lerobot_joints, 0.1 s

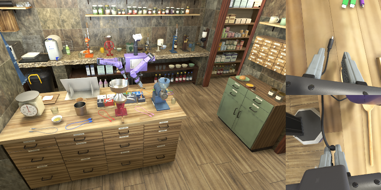R joints 129 77 63 129 91 92 108, 379 -205 153, -2 37 -93, 100 7 0, 10. L joints 121 -14 50 81 -33 -100 0, 475 4 55, 16 52 -84, 96 -29 0, 38. Torso joints 760. Base. Camera 2397 -405 1128, -83 19 -53, 21 98 1
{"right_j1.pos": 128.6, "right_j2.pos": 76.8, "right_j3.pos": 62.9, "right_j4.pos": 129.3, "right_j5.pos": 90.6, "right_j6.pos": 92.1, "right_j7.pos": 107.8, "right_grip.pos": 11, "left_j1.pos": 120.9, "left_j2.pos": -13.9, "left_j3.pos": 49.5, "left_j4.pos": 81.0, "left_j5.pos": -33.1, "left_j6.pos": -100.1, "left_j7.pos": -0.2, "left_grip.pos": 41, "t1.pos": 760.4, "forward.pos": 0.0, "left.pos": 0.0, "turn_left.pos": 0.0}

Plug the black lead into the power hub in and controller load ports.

{"right_j1.pos": 128.6, "right_j2.pos": 76.7, "right_j3.pos": 62.9, "right_j4.pos": 129.3, "right_j5.pos": 90.7, "right_j6.pos": 92.1, "right_j7.pos": 107.8, "right_grip.pos": 0, "left_j1.pos": 120.8, "left_j2.pos": -13.0, "left_j3.pos": 49.4, "left_j4.pos": 82.9, "left_j5.pos": -35.3, "left_j6.pos": -98.6, "left_j7.pos": -1.0, "left_grip.pos": 30, "t1.pos": 760.4, "forward.pos": 0.0, "left.pos": 0.0, "turn_left.pos": 0.0}
